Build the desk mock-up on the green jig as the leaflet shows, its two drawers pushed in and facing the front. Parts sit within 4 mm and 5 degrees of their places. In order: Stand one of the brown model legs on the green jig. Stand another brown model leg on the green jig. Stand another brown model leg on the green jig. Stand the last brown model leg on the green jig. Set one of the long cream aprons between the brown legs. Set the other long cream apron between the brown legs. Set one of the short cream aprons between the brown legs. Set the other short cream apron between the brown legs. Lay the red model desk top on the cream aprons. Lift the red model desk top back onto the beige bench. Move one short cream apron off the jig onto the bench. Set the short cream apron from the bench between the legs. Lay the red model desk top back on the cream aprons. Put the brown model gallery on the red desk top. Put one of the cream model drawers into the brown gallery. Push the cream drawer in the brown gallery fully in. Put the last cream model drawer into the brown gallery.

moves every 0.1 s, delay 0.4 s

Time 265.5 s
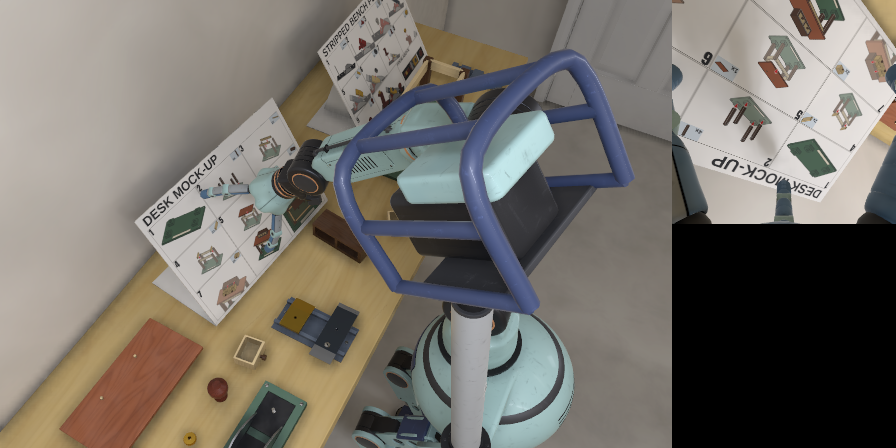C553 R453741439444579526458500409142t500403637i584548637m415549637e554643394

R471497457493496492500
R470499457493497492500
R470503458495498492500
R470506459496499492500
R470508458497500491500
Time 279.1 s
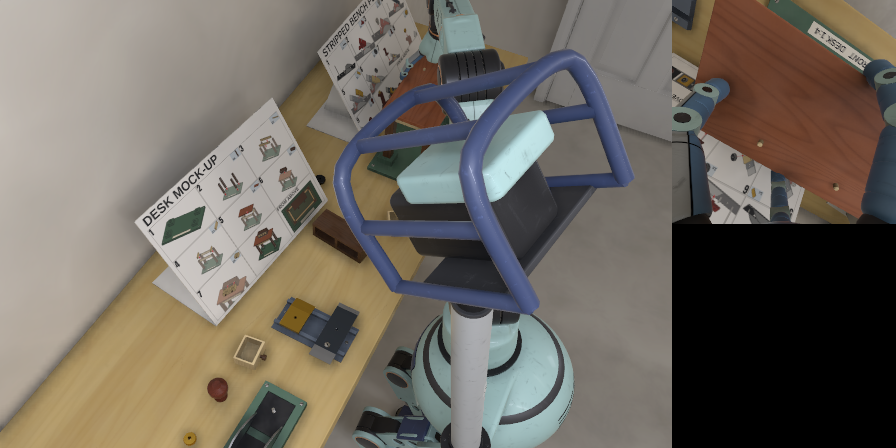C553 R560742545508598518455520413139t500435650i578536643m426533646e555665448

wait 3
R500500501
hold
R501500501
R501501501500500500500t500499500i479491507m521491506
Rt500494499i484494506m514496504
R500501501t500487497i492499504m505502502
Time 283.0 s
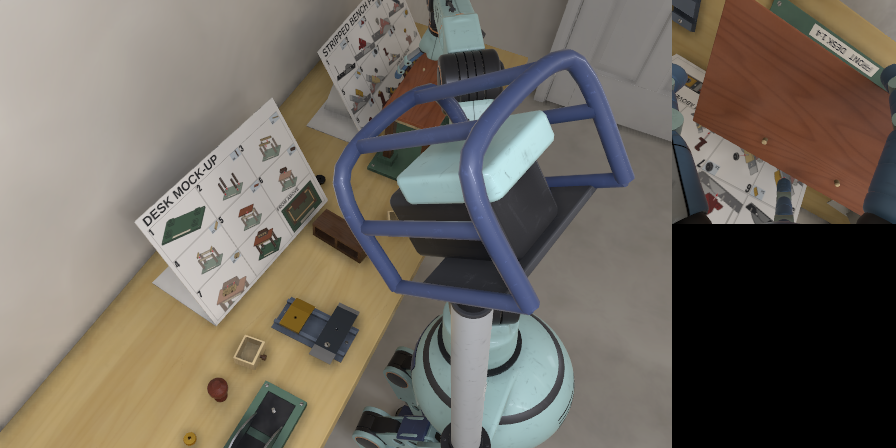C553 R560738546508598518454519413142t500409642i578545642m421546641e556665448

R485490491504516506500t500504500i491495499m511494500
R485493491504517506500t500504500i491495500m510494500
R485494490504517507500t500509500i490494500m510494500
R485495489504517507500t500510500i491495500m510494500
R485496489503517506500t500509500i497498500m504497500
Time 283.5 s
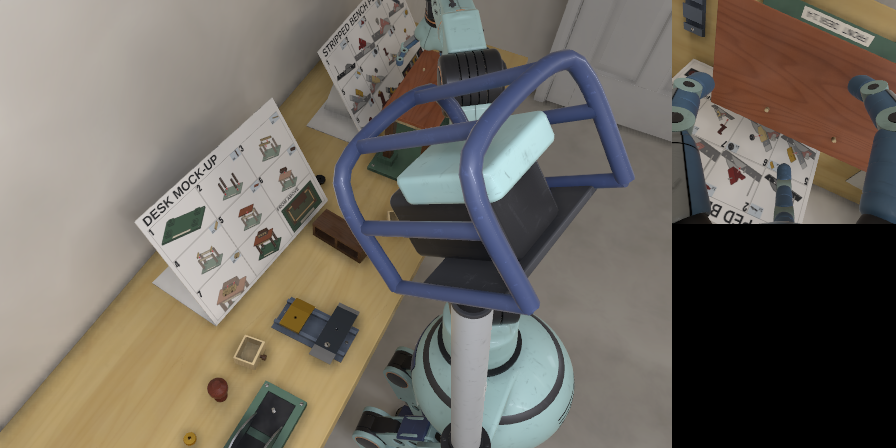C553 R554728541505597523435521426130t500424647i560535647m437536647e554659441

R485496488502517506500t500508500i497498500m504497500
R487496488502516507500t500508500m503498500
R487496487502516507500t500498500i497498500m504498500
R488495486501517507500t500504500i489493499m512493500
R488495487501517506500i500500499m501500500
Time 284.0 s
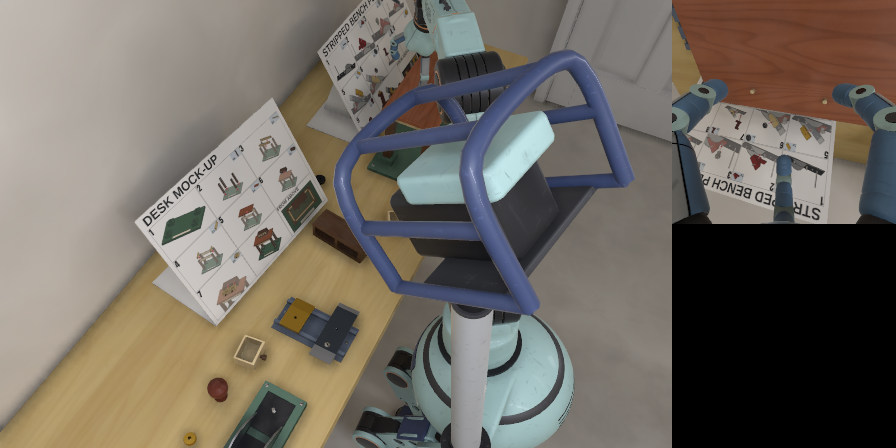C553 R545726535501596529411514456103t500438647i550529647m449529647e551655432

R488495487501517506500t500503499i499500500m501500500
R488496487501517507500t500502499i505503500m495503500
R489496486501517507500t500501500
R489497486500517506500
R489498486499516506500
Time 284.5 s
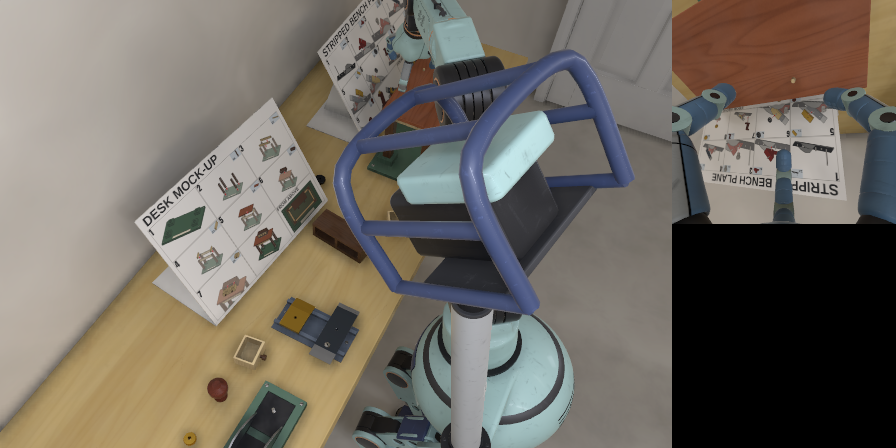C553 R539723528499595531401504484092t500443647i545526646m455526647e550651423

R489500485499517507500
R489500484500517507500
R490501482499517506500
R490502482498517507500
R490504482498517507500
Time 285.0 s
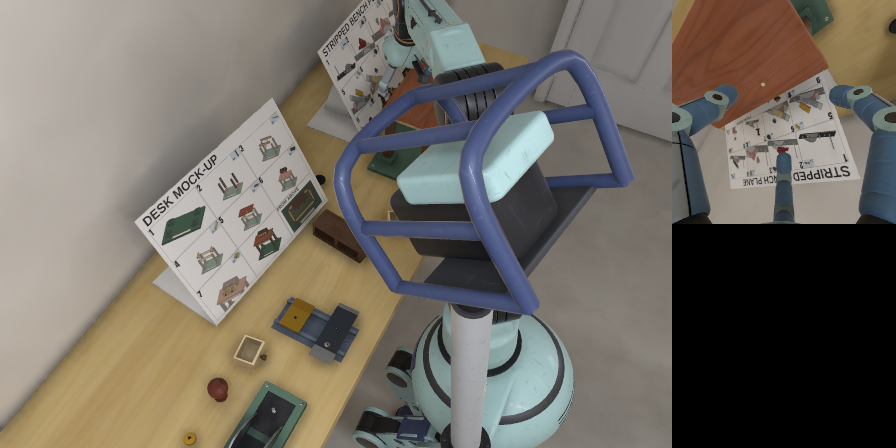C553 R533722520497595532402492516095t500444647i548528646m452528647e549648416

R490505481498517507500
R490505480498517506500
R491506480498517506500
R491507481497516506500
R491509481497516506500
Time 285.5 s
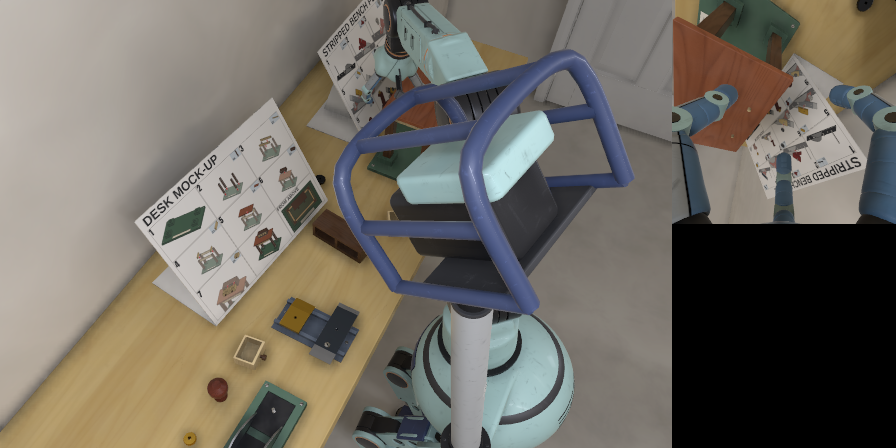C553 R527724510496595531414481547095t500444647i548528646m452528647e550646408

R491510480497517506500
R491511480496517506500
R491514481496517506500
R491515482496517505500
R491516483495517505500
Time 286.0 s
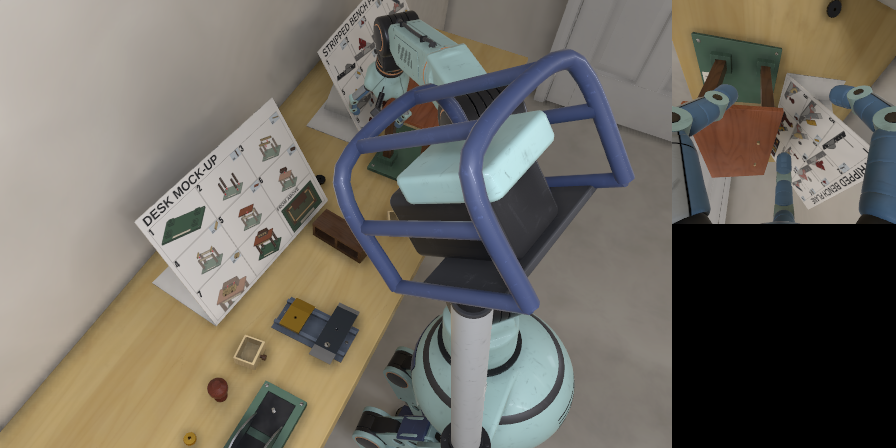C553 R522729498494596527439475575095t500444647i548528646m452528647e551644402

R490518483495517505500
R490519483495517504500
R490519483496517503500
R491520483496517503500
R492520483495517504500
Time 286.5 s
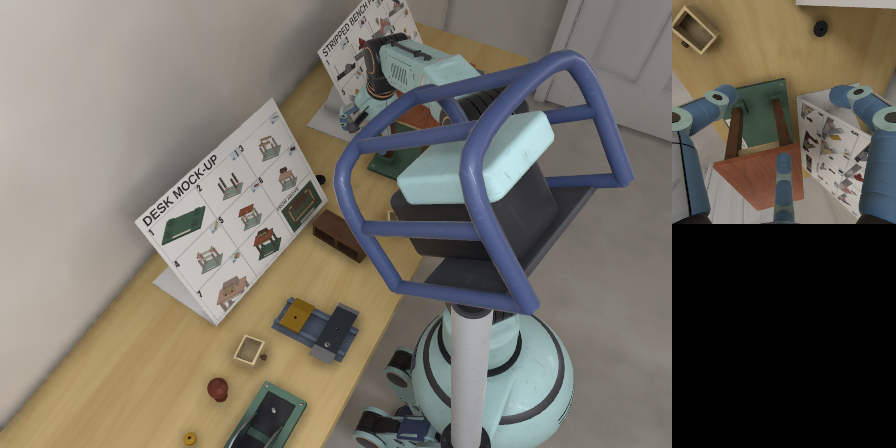C553 R517737489493597522466477591095t500444647i548528646m452528647e551644400

R491519482495517504500
R491519481495517503500
R491519481494517502500
R492518480494517502500
R492518479494517501500
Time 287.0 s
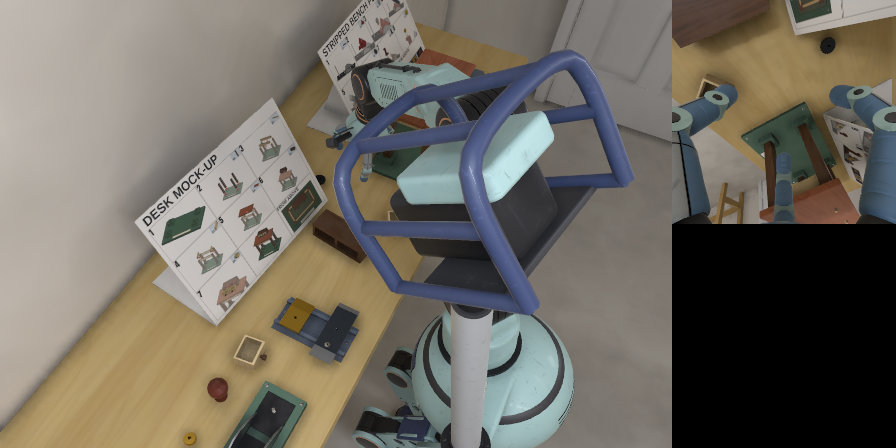C553 R512748479494599516500484599095t500444647i548528646m452528647e550644400

R492518479493517501500
R492518479493517501500
R492516479493516500500
R493515480493516500500
R495514481493515500500
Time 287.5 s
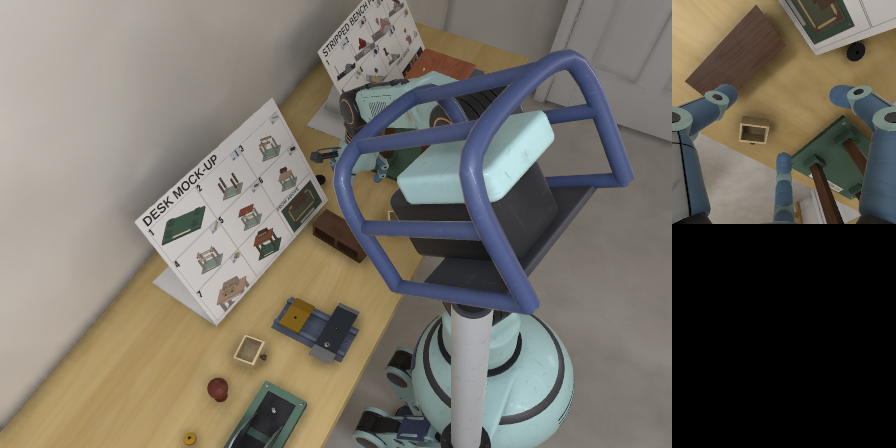C553 R508758467495600506532496595095t500444647i548528646m452528647e548645403

R496510486495511500500
R498506491497507499500
R499503496498503500500
hold
hold
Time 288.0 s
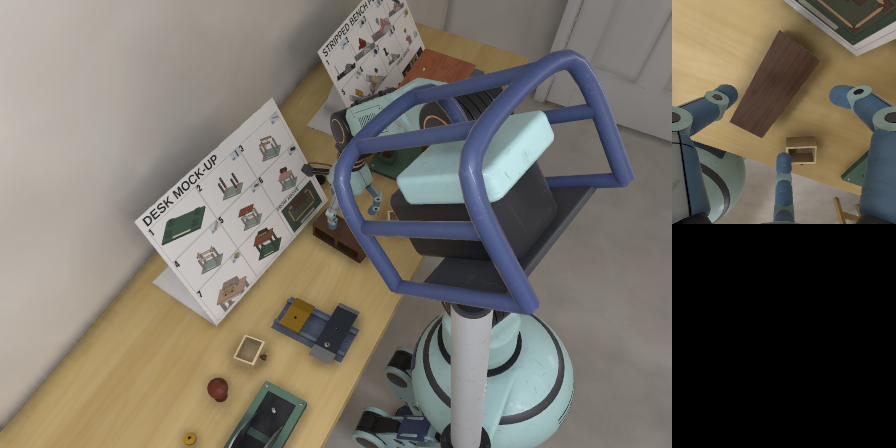C553 R505766457496600496558506581095t500444647i548528646m452528647e545646405

R501503500
R501508500
R501515500499499499500
R502520500
R501523500
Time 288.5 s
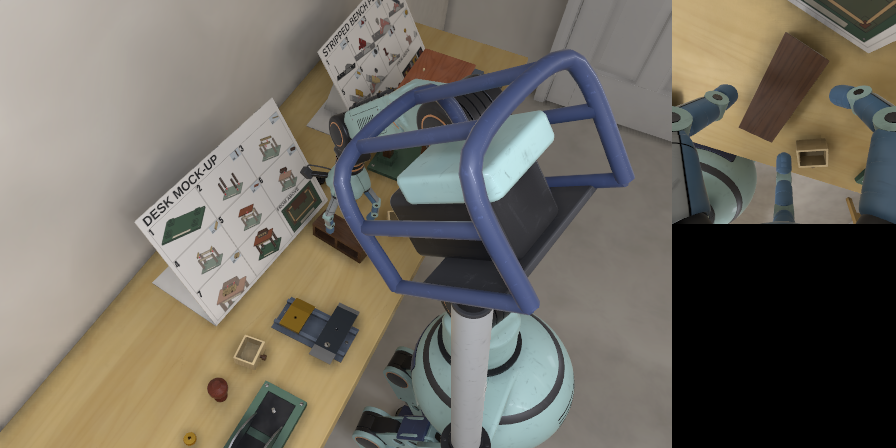C553 R505767456496600494559507580095t500444647i548528646m452528647e544647406

R500522499
R500516498
R500510499
hold
R500501500
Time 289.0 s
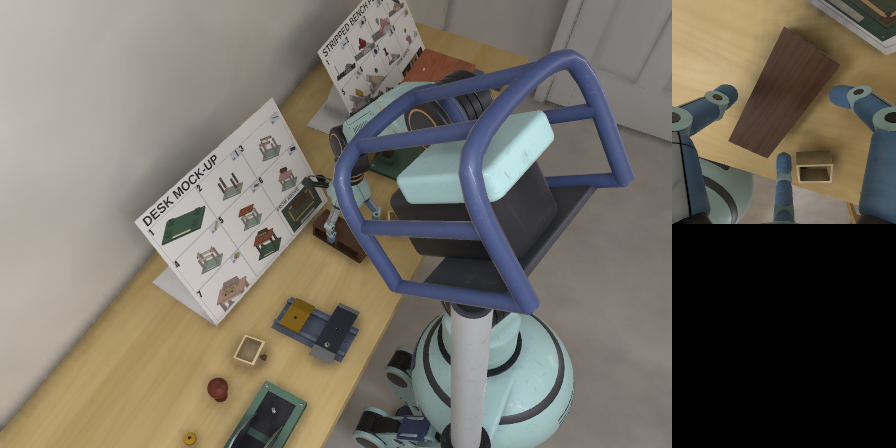C553 R505777456497600493559507581095t500444647i548528646m452528647e539650413

Rt500506500i494497500m505497500
Rt500512500i489494500m510494500
Rt500511500i489494500m510494500
Rt500511500i490494500m510494500
Rt500502500i497498500m503498500
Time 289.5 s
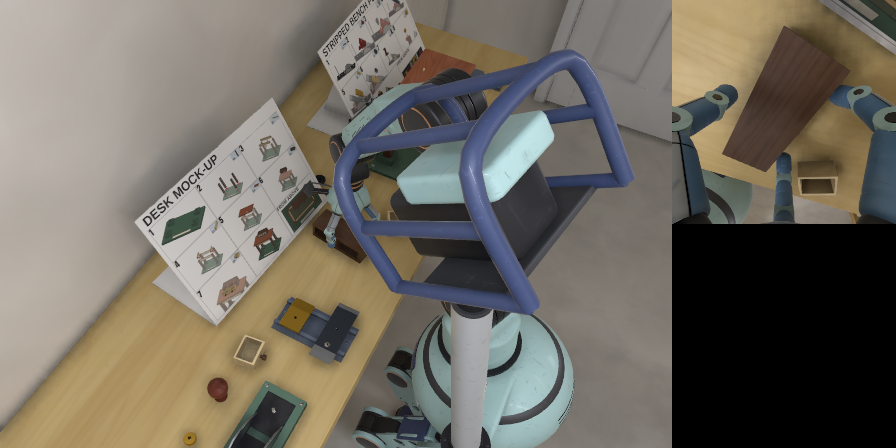C553 R505780455497600493559507581093t500445647i547527646m453527647e538650414

Rt500506499i493495499m507496499
Rt500510497i489492497m511492497
Rt500511498i488492497m512492497
Rt500515498i487490497m513491497
Rt500515497
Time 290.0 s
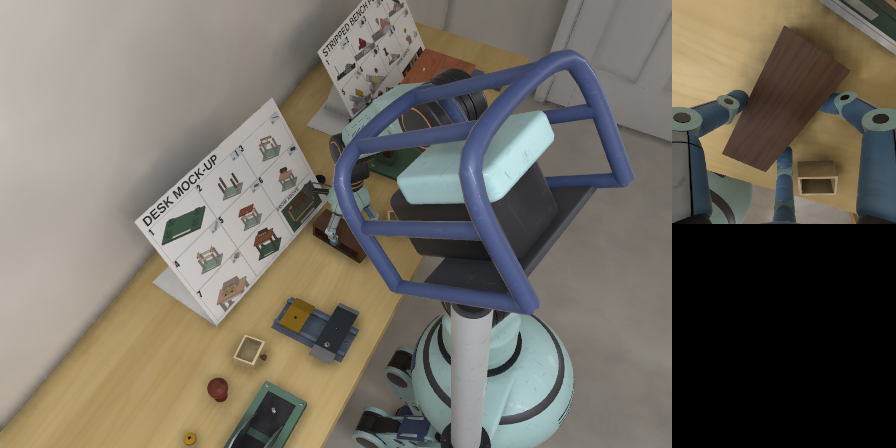C553 R505780456497600493559507581070t500455647i535522646m464522647e538650414

Ri492491498
Rt500515497m506492498
hold
hold
R500495500
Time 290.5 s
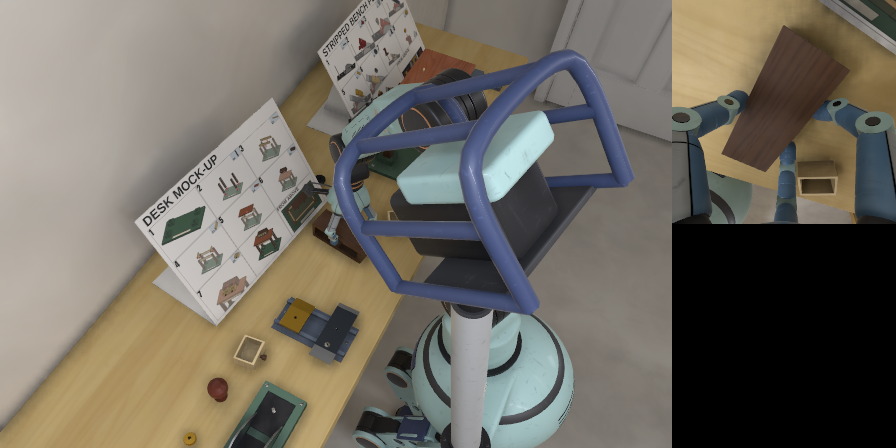C553 R505780455497600493559507581059t500455647i526521645m473521645e538650414

R500489500
R501479503500498500500
R503471507500495499500
R507468515500491499500
R510468522499486500500
R510468527499483500500
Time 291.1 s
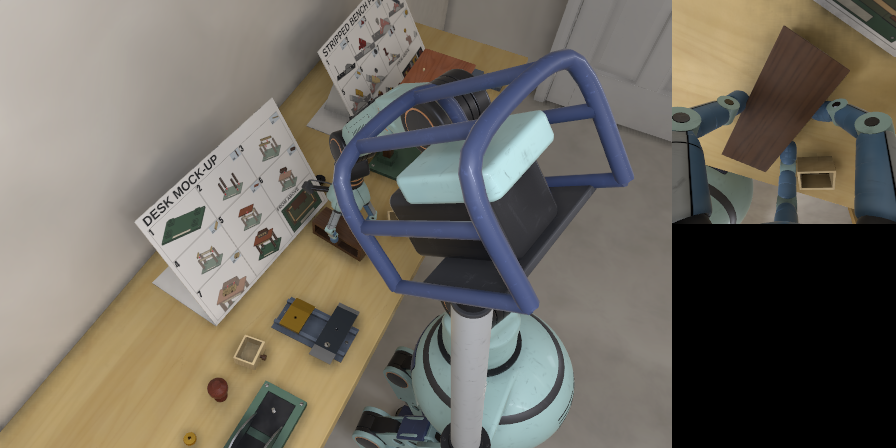C553 R505775456497600493557507581059t500455647i526521645m473521645e541649411

R511468529500483499500
R511468529500483499500
R511467529500482499500
R511468530500482499500
R511468530499482499500
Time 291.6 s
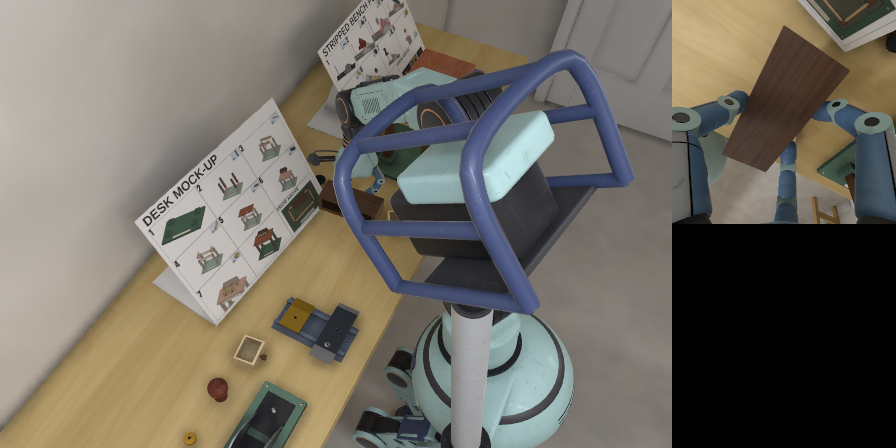C553 R511755470499600493532507595059t500455647i526521645m473521645e545647409

R512468530499482499500
R513468531500482499500
R513470530500482499500
R514472531500482500500
R515477533500482500500
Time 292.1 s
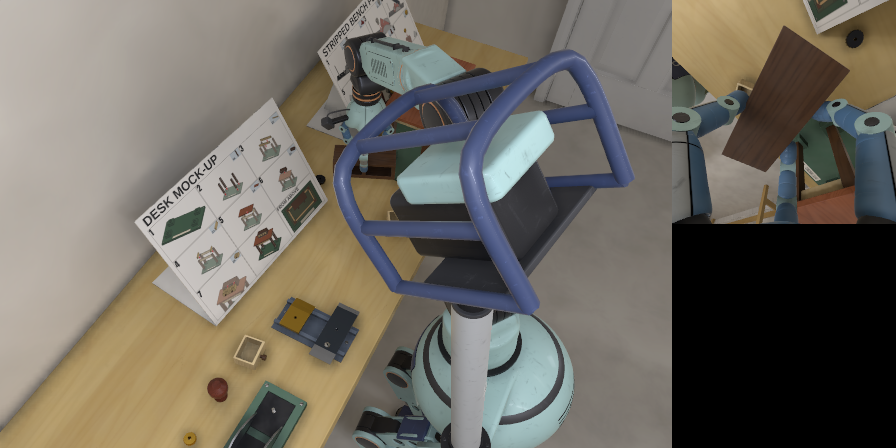C553 R516739484503600492501508600059t500455647i526521645m473521645e545648413

R516483534500482500500
R516488534500483500500
R517492534499483501500
R517496535499482501500
R517499534500482501500
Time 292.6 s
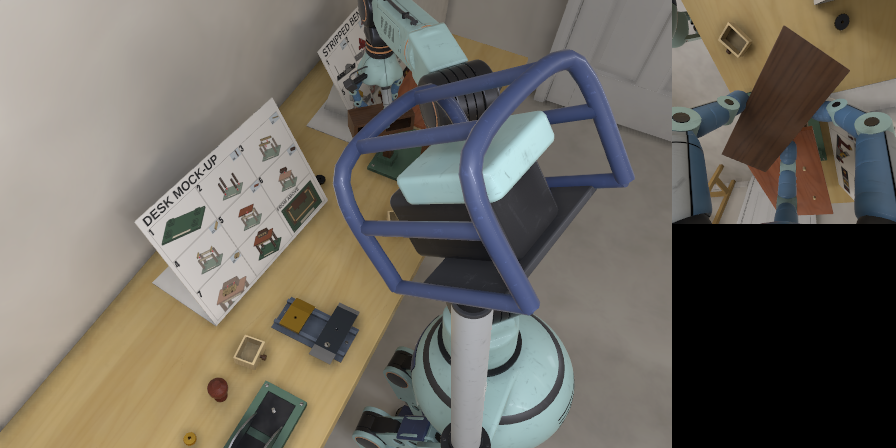C553 R524725502505600493467508594059t500455647i526521645m473521645e545652424

R517501534501482501500
R517502533501482501500
R517504532501482501500
R517506531501483500500
R517508529501484500500
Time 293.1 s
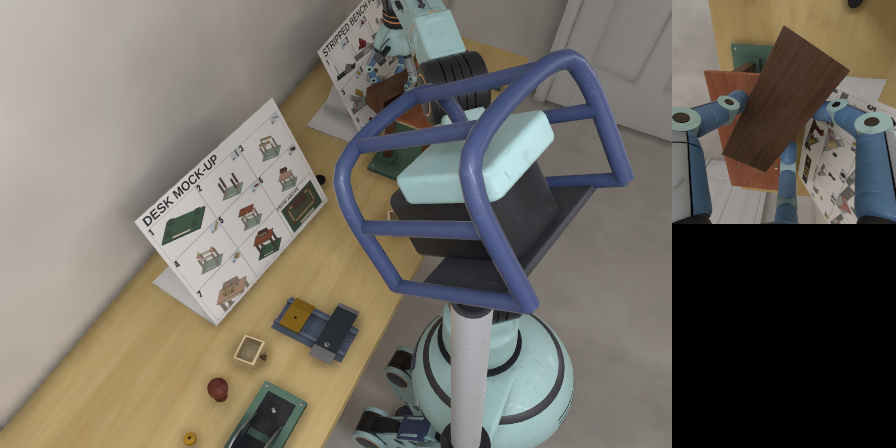C553 R533723521505600494437508577059t500455647i526521645m473521645e547660440

R516509527501484501500
R512507521500488501500
R507505512500493500500
R503502505
R501500501501499500500
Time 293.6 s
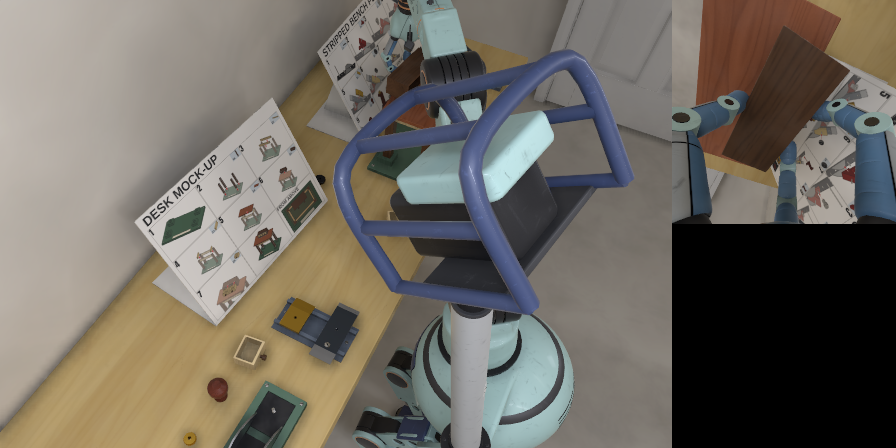C553 R543727539505600496414506551059t500455647i526521645m473521645e551672454

hold
hold
R500502501
R501504501501499500500
R501505501
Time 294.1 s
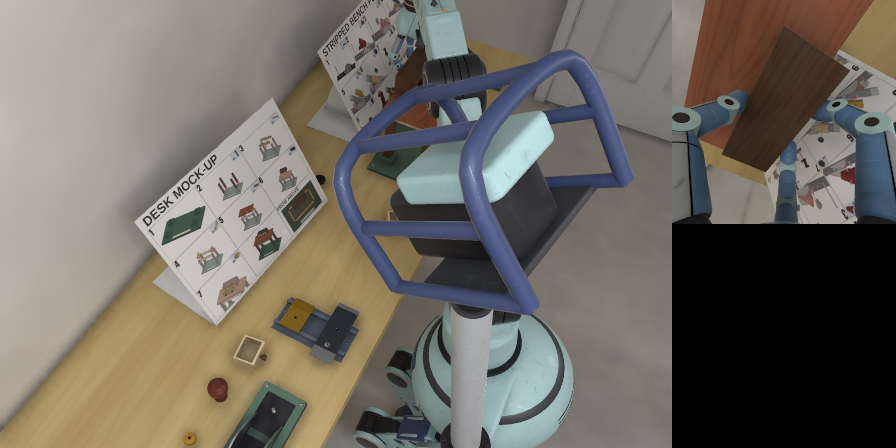C553 R544728541505600497412506547059t500455647i526521645m473521645e552675458

R500504500
R500505500
R500505500
hold
hold
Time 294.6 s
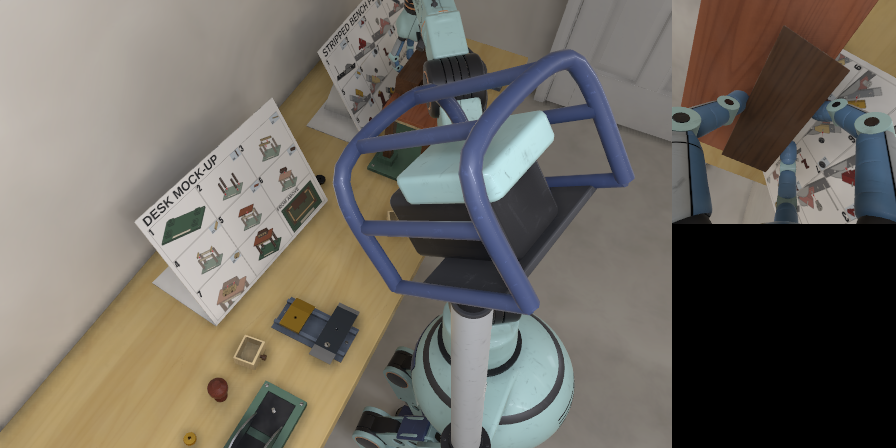C553 R545731542505600498412506546059t500455647i526521645m473521645e552675457

hold
R500500500t500512498i496494499m503494499
Rt500503500i506500501m493500501
Rt500492500i518507501m482506501
Rt500488500i522509501m479508501
Rt500487499i521506500m480507500
Rt500494500i510502500m490503500
Ri503500500m497500500
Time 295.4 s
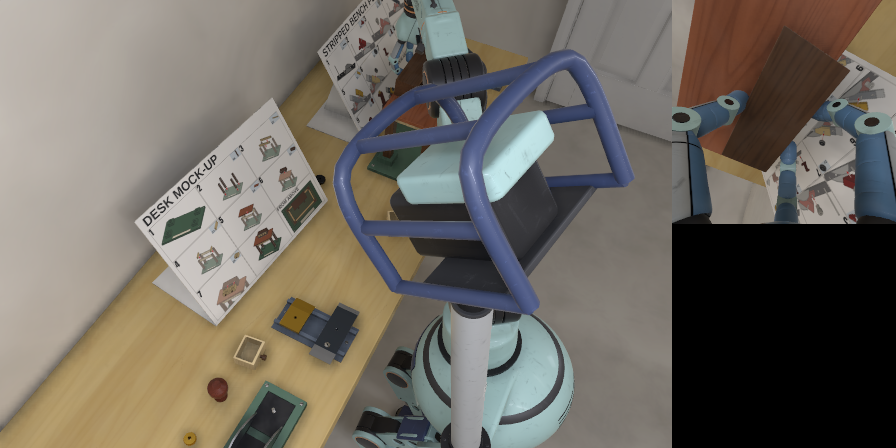C553 R545732542505600498412506546063t500455647i528522646m471522646e552675457

hold
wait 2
R500496500
R499490500t500506500i496498500m504498500
R497483500
R495478500501502501500i496498500m504498500
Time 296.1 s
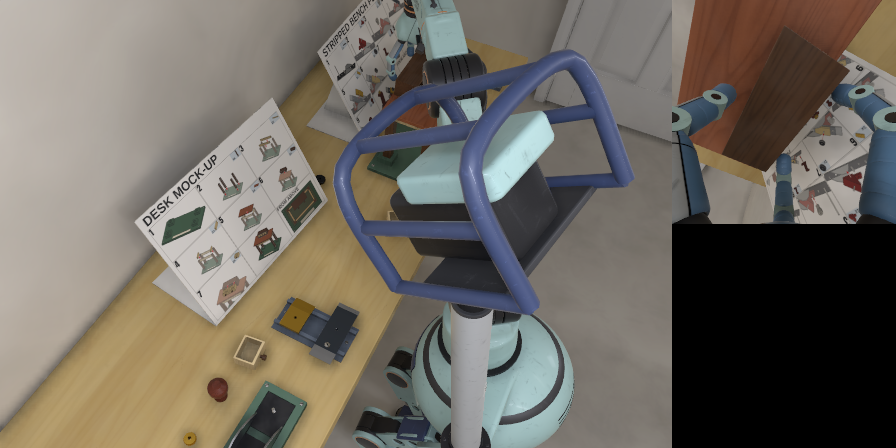C553 R545732542505600498412506546099t500443647i550529647m450529647e552675457

R489478499504506503500i496497500m504498500
R482482497506509504500i496497500m504497500
R477485494507512505500t500503500m504498500
R475489493508514507500i497498500m503498500
R474490492508514507500t500507499i492495499m508495499
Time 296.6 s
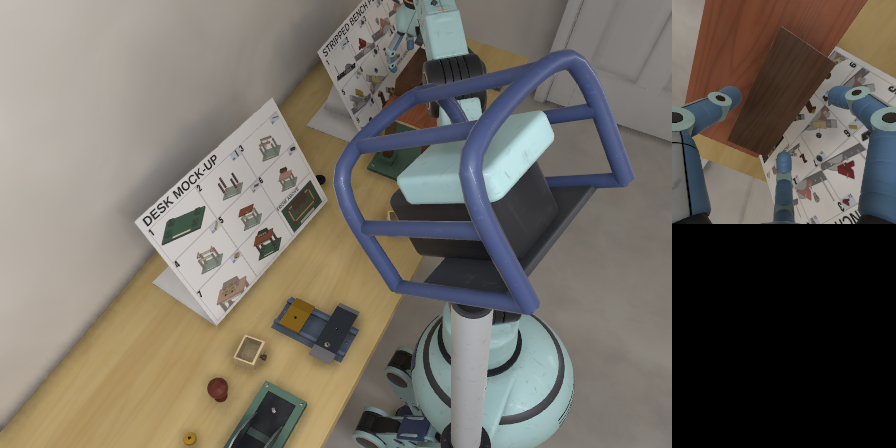C553 R543724542504600500413504549089t500448647i546527647m454527647e551674456

R474490490507514507500t500502500i497498500m503498500
R474492489507515507500i501501500m499501500
R475493488506515508500
R475493485505515508500t500499500
R475494484504516508500
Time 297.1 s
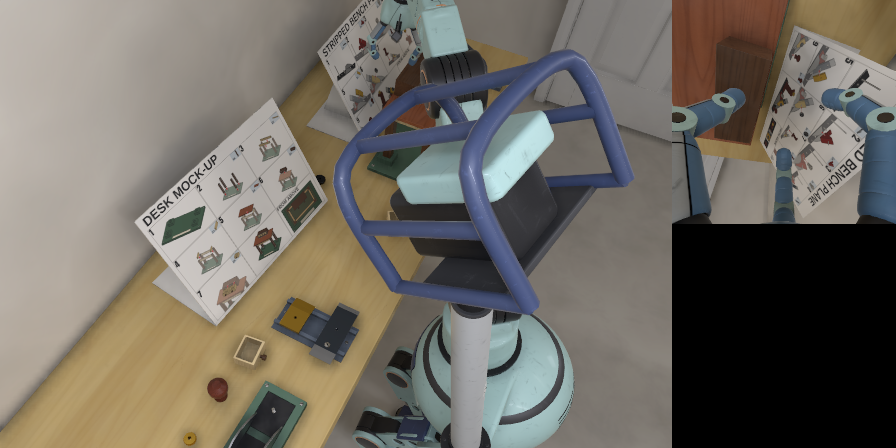C553 R530717539495599513427487567075t500453646i539522646m461522646e548663444

R476496482504516508500
R476497481503516508500
R477498480502515508500
R477500479501515509500
R478502478500515509500
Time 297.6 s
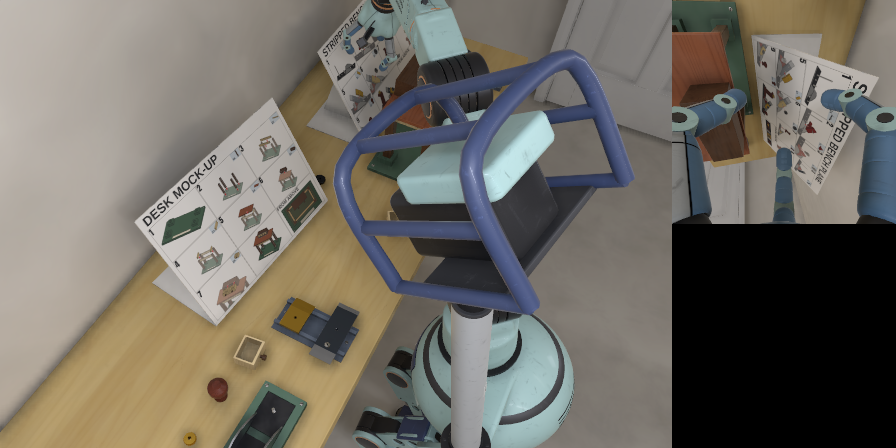C553 R516713531486596526453471584079t500452647i541524647m459524646e546654429

R479503477500515509500
R479504476499515509500
R479504476499514509500
R480505475498514510500
R481507475498514510500
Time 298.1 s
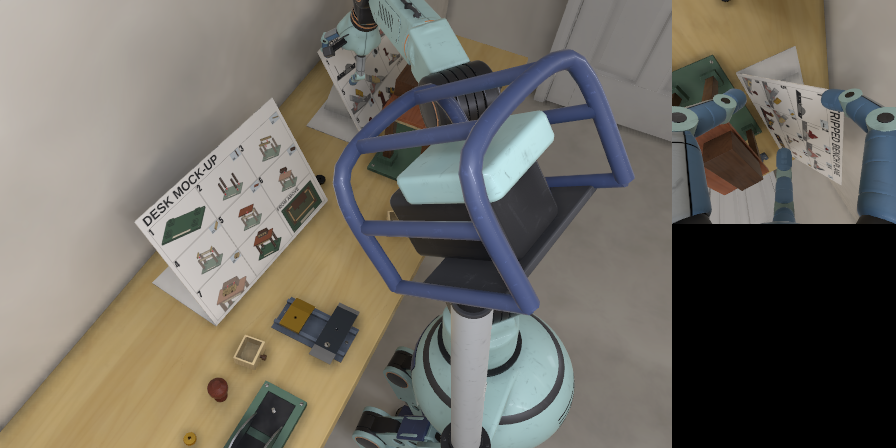C553 R502713518479592534489463592079t500452647i541524647m459524646e545649416

R481508474497514510500
R481509472497514511500
R483509472496514511500
R483510472496513511500
R483512472496513511500
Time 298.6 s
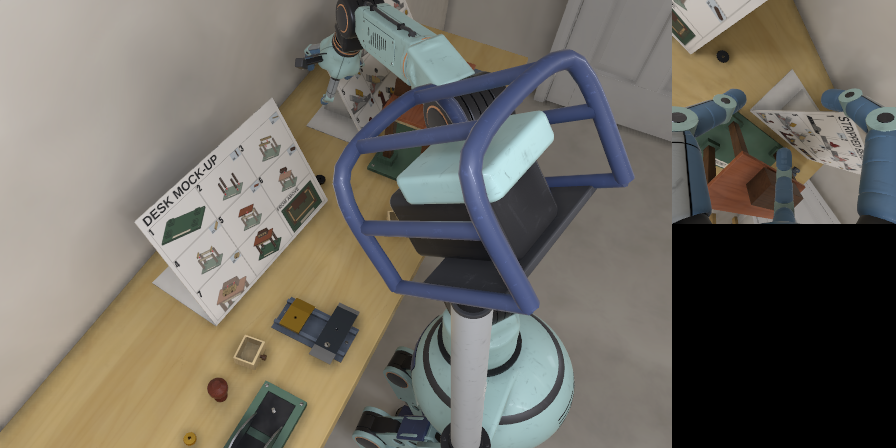C553 R492716506474589537518466592079t500452647i541524647m459524646e547646405

R482513471495513512500
R482513471494512512500
R482515471494512512500
R482516472495512512500
R482517472495511512500
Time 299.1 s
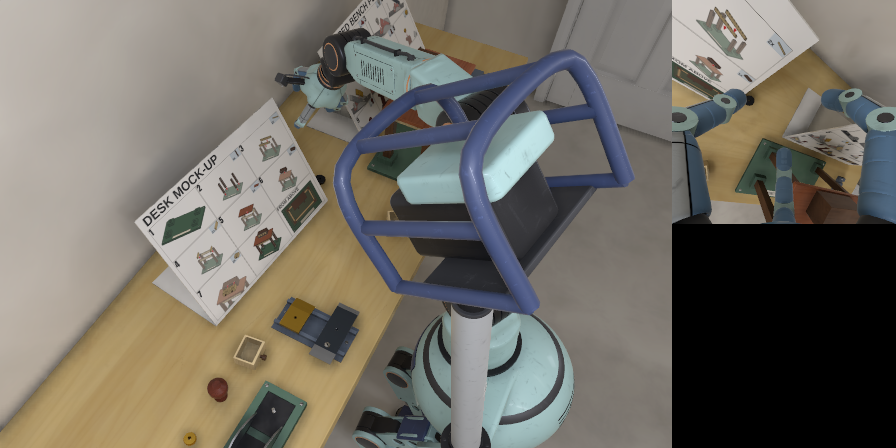C553 R482722490466585539547480586080t500452647i541524647m459524646e551644397

R482518473494510512500
R482517476494510511500
R486513482495507508500
R491508489497504505500
R496504495
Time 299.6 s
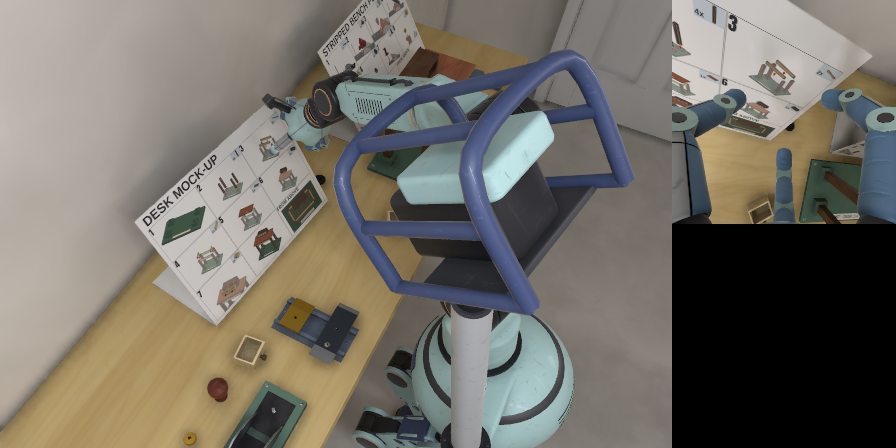C553 R471731473455580539569504572080t500452647i541524647m459524646e554643393

R499501498
hold
R500499500500500501500
hold
R500500500
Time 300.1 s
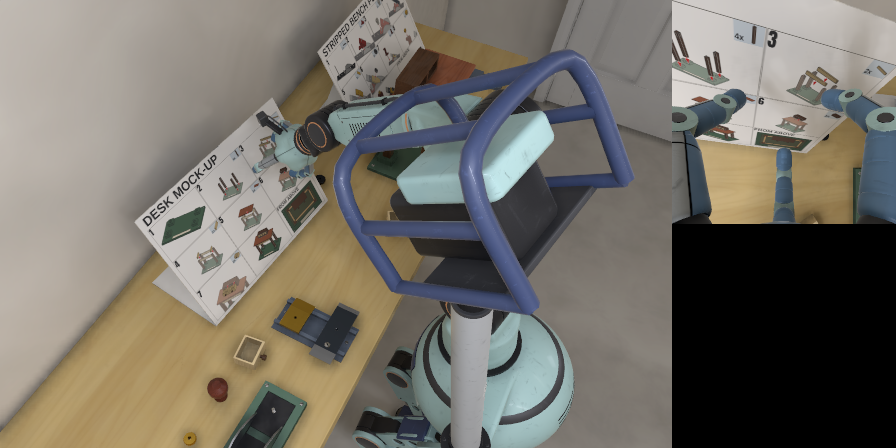C553 R467735468451578539574513566080t500452647i541524647m459524646e554643394

hold
B496497500
B489492500
B482486500
B475481500
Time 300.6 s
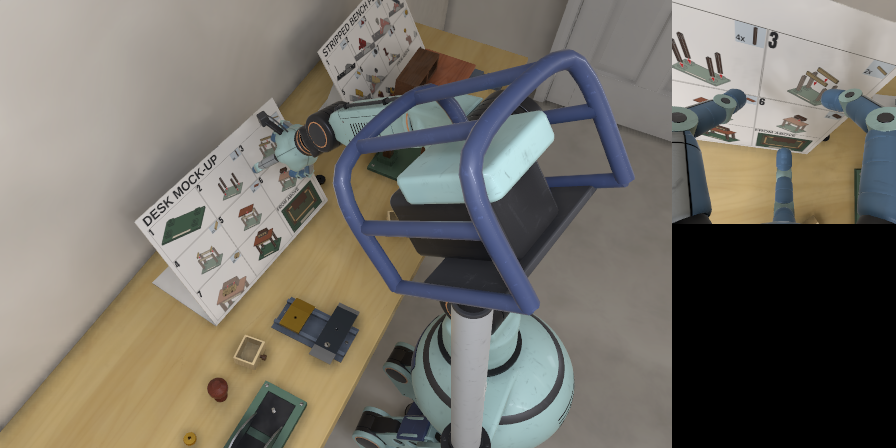C553 R467735468450578539574514566080t500452647i541524647m459524646e554643394

B468477500
B462473500
B458470501
B455467501
B453465500
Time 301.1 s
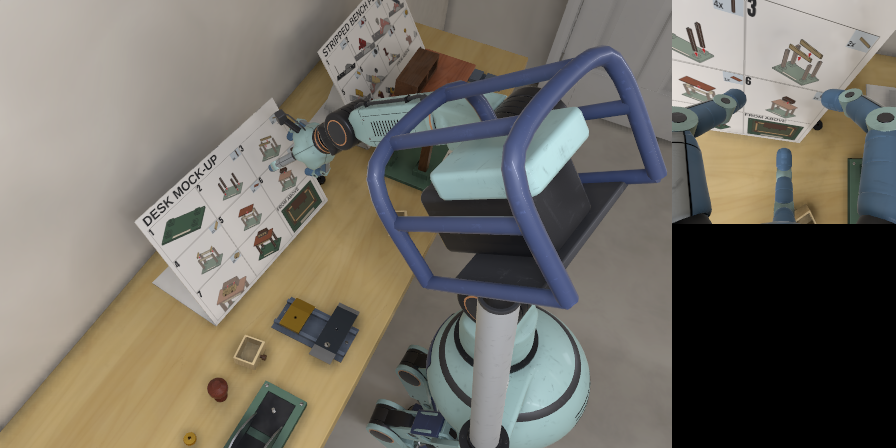C553 R480736470451578539574514566080t500452647i541524647m459524646e568643396

B452464500
B451464500
B452465500
B454466500
B458469501
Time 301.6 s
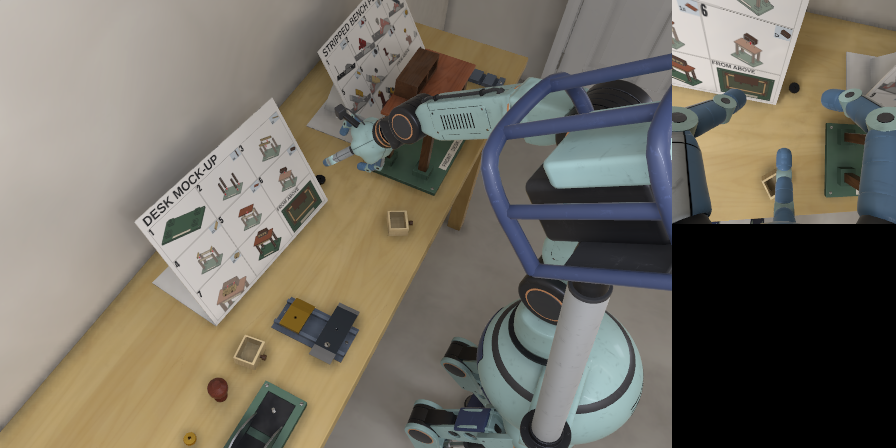C553 R510735474450578539574514566080t500452647i541524647m459524646e598643400

B462472501
B468477500
B474481500
B481486500
B488491500
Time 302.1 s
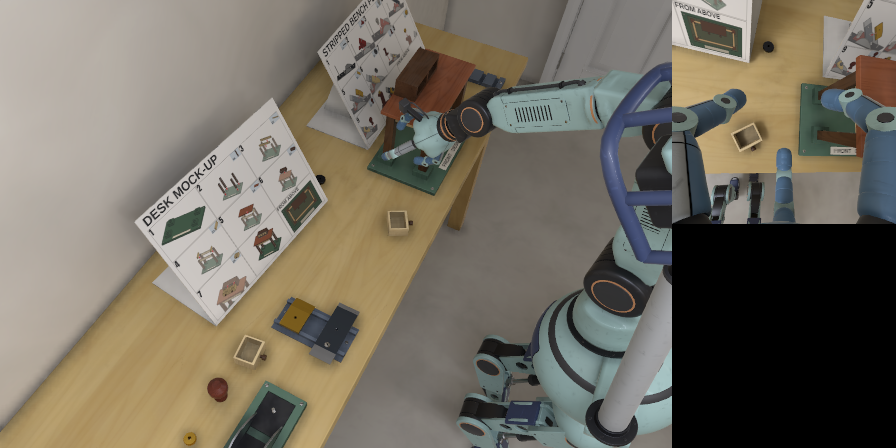C553 R540735478450578539574514566080t500452647i541524647m459524646e628643404

hold
hold
hold
hold
hold
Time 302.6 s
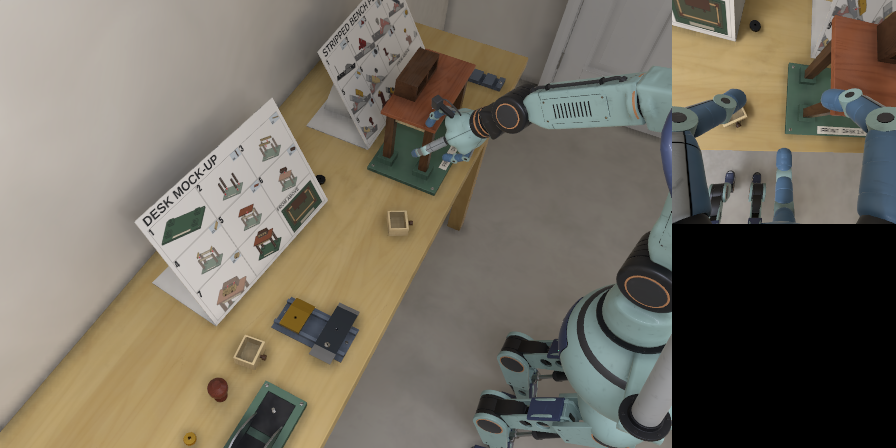C553 R552735480450578539574514566080t500452647i541524647m459524646e639643406

R501500499498501500500
R500501497495502499500
R499502496491503499500
R500503494488504499500
R500507492485504500500
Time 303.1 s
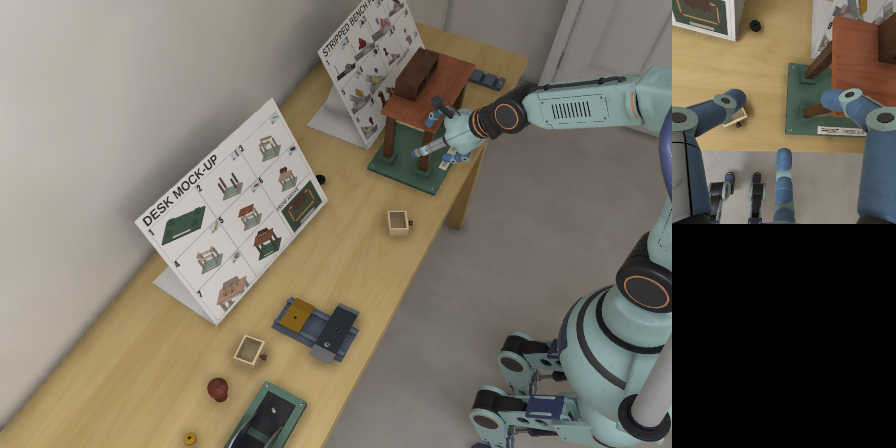C553 R551735479451578538574515566080t500452647i541524647m459524646e639643406

R500510492484504502500
R499515492484504504500
R498518493484505506500
R497521493485505507500
R497524494486506508500
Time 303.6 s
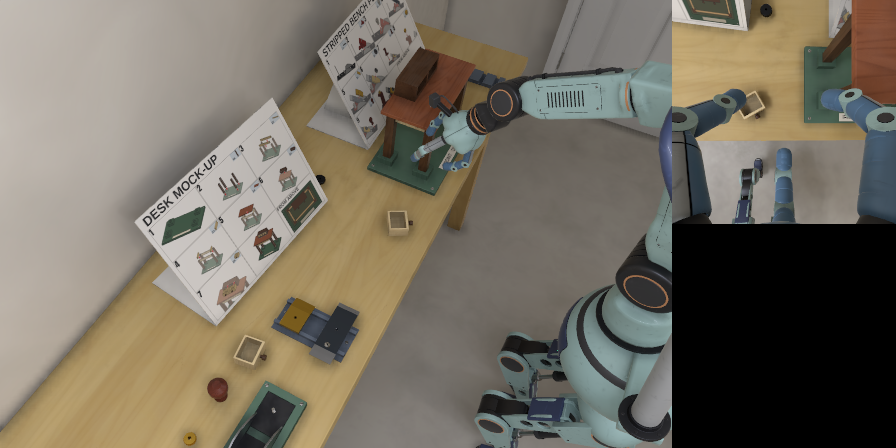C553 R551739475453585522578529555080t500452647i541524647m459524646e636644409

R496527493487507508500
R495530493487508508500
R495532491488509508500
R494533490488510507500
R494531490489511506500
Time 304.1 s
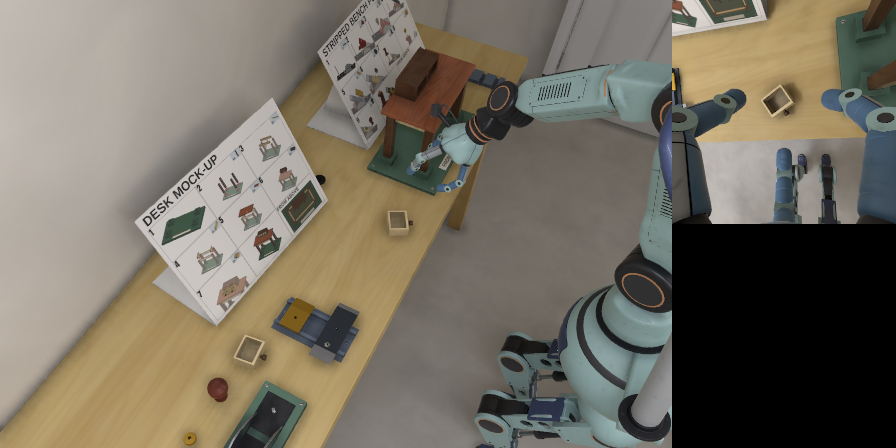C553 R549751471443582504578552536080t500452647i541524647m459524646e630646416

R494529491490510505500
R496521493493507503500
R498513495495505502500
hold
R500501500
